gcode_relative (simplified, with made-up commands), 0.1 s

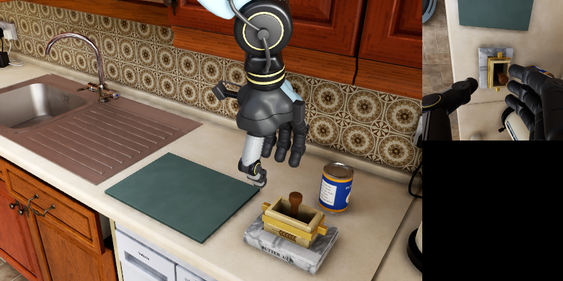R 774 -122 1036, 19 9 -98, 88 42 22, 51, tips 0 -38 176, 30 35 178, 0 36 178, -30 35 178. Camera 379 -628 1428, 42 78 -48, 88 -47 0

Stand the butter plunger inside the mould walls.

M2
